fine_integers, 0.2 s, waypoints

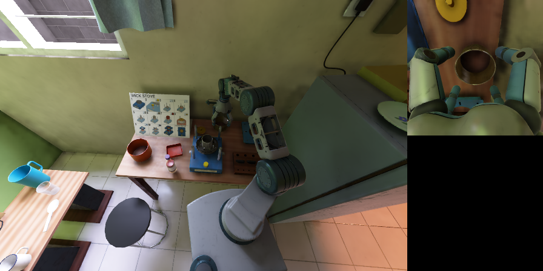R 655 -101 82, 0 0 -100, 49 -87 0, 117, tips 0 -68 157, 68 0 157, 0 68 157, -68 0 158. Base. Head -11 52. Camera 14 149 770, 60 -12 -79, -19 -98 0
65517,-10057,8185,30384,7869,11,11716,0,-6815,15746,6831,0,15743,0,6800,15717,-6819,0,15771,0,0,0,-1924,9125

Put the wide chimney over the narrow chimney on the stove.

65523,-9948,6530,30386,7873,-7,10621,0,-6321,15746,6334,0,15743,0,6204,15717,-6422,0,15771,1,0,2,-1898,9117
